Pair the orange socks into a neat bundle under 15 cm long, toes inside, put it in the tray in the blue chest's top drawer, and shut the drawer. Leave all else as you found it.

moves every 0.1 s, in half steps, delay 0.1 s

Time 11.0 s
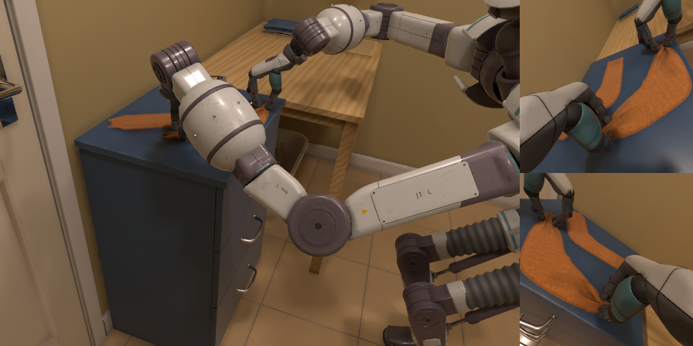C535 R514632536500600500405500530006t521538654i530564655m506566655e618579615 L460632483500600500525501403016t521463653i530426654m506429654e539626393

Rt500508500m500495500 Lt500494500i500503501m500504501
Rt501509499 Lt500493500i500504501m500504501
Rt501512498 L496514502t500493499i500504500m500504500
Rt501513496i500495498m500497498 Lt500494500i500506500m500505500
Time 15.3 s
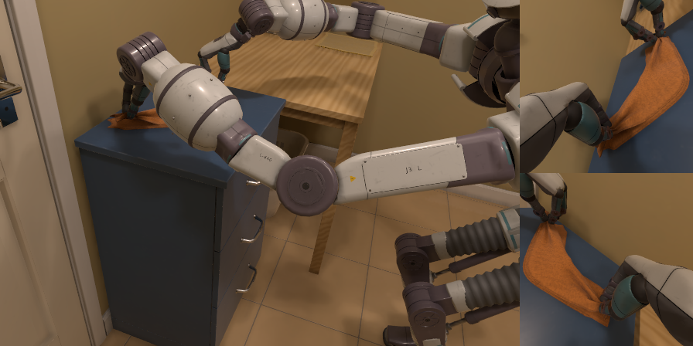C535 R475625550500600500403500524000t521543654i528562654m506560654e599578605 L425626493472595510528518406000t520454654i525435655m507439654e534613406

R494522506t503521492i501494498m500502498 L493522508t503481492i504511495m499500497
R498510502t501499498i502514502m500516501 L498512504t502504498i503491500m499489499
Rt501484499i502526501m500533503 Lt501519499i503476500m499474501
Rt500478500i501525500m500527501 Lt500524500i501478500m500476501
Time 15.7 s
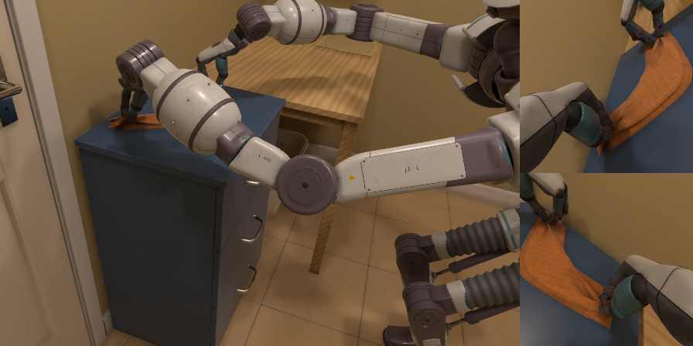C535 R474629551500600500403500524011t522542652i529572656m506575655e598580605 L424630494471595510528518406009t522457652i529427655m506428654e534614407

R500500500 Li501481500
Rt500493500i500508499 Lt500508501i501493500m500492500
hold
Lt500499500
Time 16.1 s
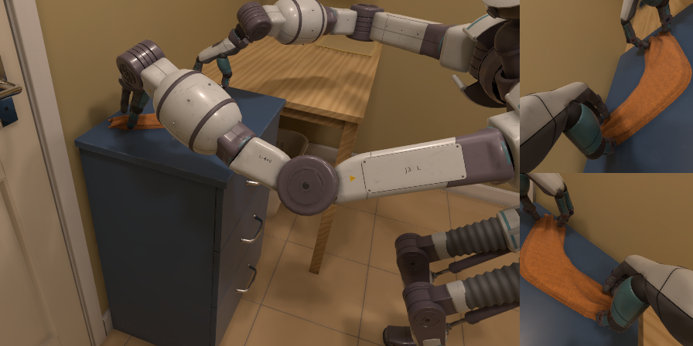C535 R474629551500600500403500524046t521525653i530590655m506591654e598580605 L424629494471595510528518406046t521476653i530409655m506410654e534614407

R500496500 L502494498t500499500
R500474500 L510472495
R498452496t500499500i500501500m500501500 L527448490502498500500t500499500i500501500
R495446486500494500500 L558450480508492503500
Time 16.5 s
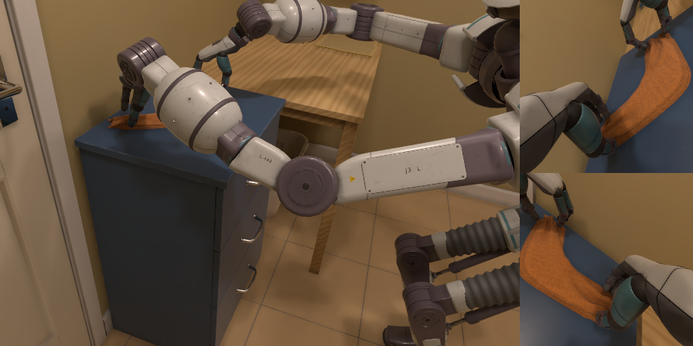C535 R473624551500600500403500524046t521525653i530591655m506591654e598578605 L426624493471595510528518406045t521475653i530409655m506409654e534614405

R492460475500486500500i500502500m500501500 L586470472516486503500
R485478465500476500500t500497500i500503500m500502500e485490491 L601496463522482504500t500499500m500501500
R479486456500468500500t500498500i500502500e481488489 L605504464524480504500i500501500m500502500
R478492450500464500500t500495500i500504500m500504500e475496484 L609512464524480504500t500497500i500503500m500501500
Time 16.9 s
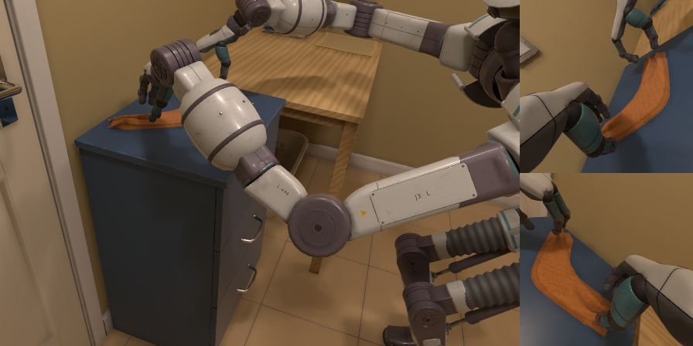C535 R471618544500600500400500509050t521523653i530594655m506593654e595576603 L444620487466592518538531413043t521474653i530410655m506410654e544633390

R480496448500462500500t500499500i500501500m500501500e473502482 L611510464524480504500t500499500i500502500m500501500
R480496448498462500500t500496500i500504500m500504500 L611510464524480504500t500497500i500503500m500501500
R480496450498464500500t500499500i500501500m500501500 L611510464522480504500t500499500i499500500
R480498450498464500500t500495500i500504500m500504500 L611510464522480504500
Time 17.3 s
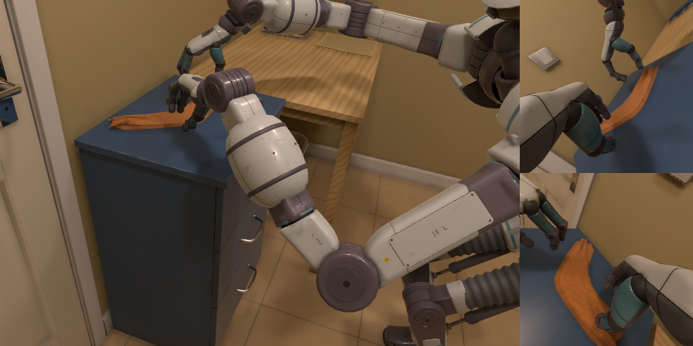C535 R467617534500600500401500483057t521520653i530597655m506597654e589576599 L466622481459587527548546425039t522472653i530413655m506412654e561653380

R480502450500464500500t500499500i500501500m500501500 L609510464524480504500i500500499m500501500
R476504444500464500500t500496500i500504500m500504500 L609512464524480504500
R473508436500466500500t501496500i500504500m500504500e459508463 L609510466522478504500t500499500i500501500m500501500
R469514426498468500500e453506456 L609510466522478504500t500497499i500502500
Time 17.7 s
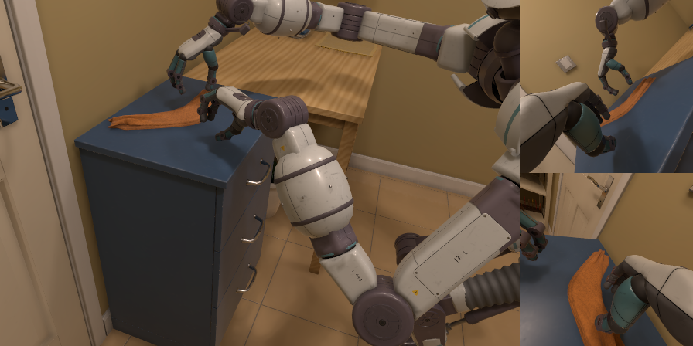C535 R462618523500600500409500459064t521516653i530600655m506600654e582578593 L488623474452581534556558441038t522471653i530413654m506412654e583670375

R469518426500468500500 L603510467522480504500t500499500i500499500m500501500
R473518436500472500500t500499500 L586510470518484503500t500499500i501500500
R479514452500480500500 L566506479512488501500t500496500i500502500m500501500
R488508475498490500500 L537504489506492500500t500499500i500499500
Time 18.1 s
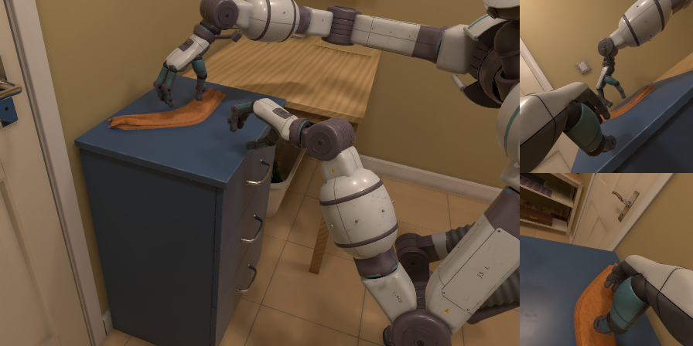C535 R457621510501600500418501442068t522514653i530602655m506602654e573580584 L505624468446575538560566456035t522469653i530414654m506413654e605681376

Lt500501500i499500500
R500500502500500502500 L502502500500500500500i500499500
hold
hold
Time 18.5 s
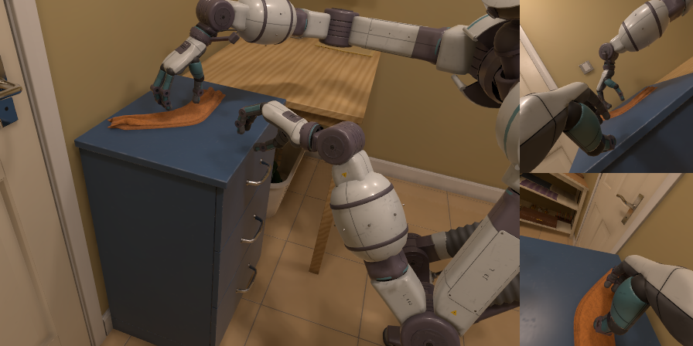C535 R456622509500600500419500441068t521514653i530602655m506602654e573581583 L507624468445574538561567457036t522470653i530413654m506414654e607682376

R500514500500498500500
R504538504500496500500
R506554506
R504548506500498500500
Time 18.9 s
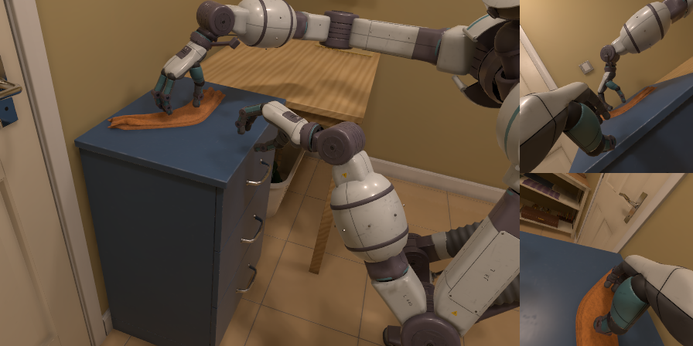C535 R457626509500600500420500439068t521514653i530602655m506602654e573583583 L507624468445574538561567457036t522470653i530413654m506414654e607682376

R502532502
R500520500
R502516500
hold
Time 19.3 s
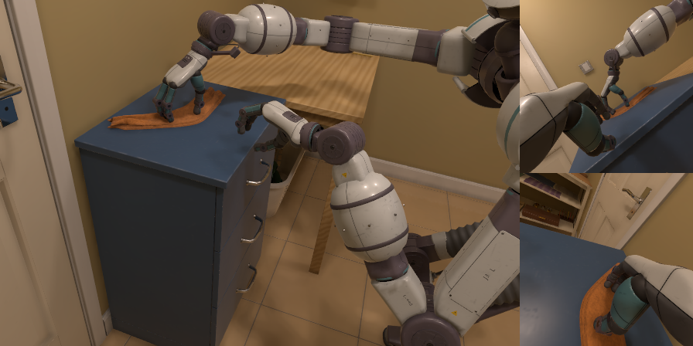C535 R457631509499600500421499439068t521513653i530602655m506602654e574586584 L507624468445574538561567457036t522470653i530413654m506414654e607682376

Rt500504500i500497500m500497500
Rt500505500i500495500m500495500
R500514502
Rt500505500i500495500m500495500
Rt500505500i500495500m500496500
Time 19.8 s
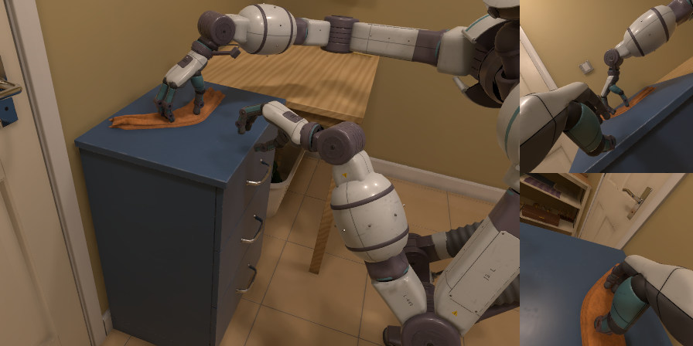C535 R457631509499600500421499439063t521515653i530598655m506598654e574586584 L507624468445574538561567457036t522470653i530413654m506414654e607682376

Ri500495500m500496500
Rt500505500i500495500m500496500
Ri500495500m500496500
Rt501505500i500495500m500496500
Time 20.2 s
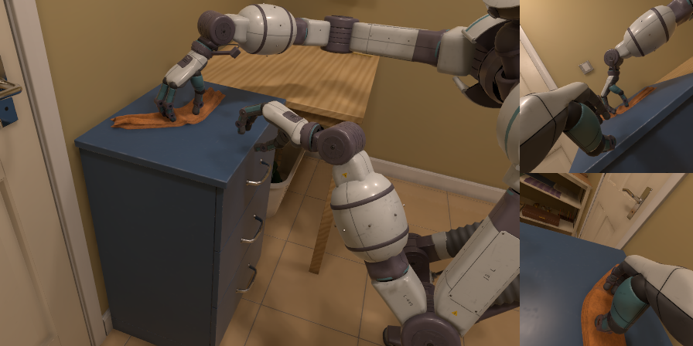C535 R457631510499600500421499439056t521518653i530594655m506594654e574586583 L507624468445574538561567457036t522470653i530413654m506414654e607682376

Rt501505500i500495500m500496501
Ri500495500m500496501
R500514500t500505500i500495500m500496500
Rt500505500i500495500m500495500
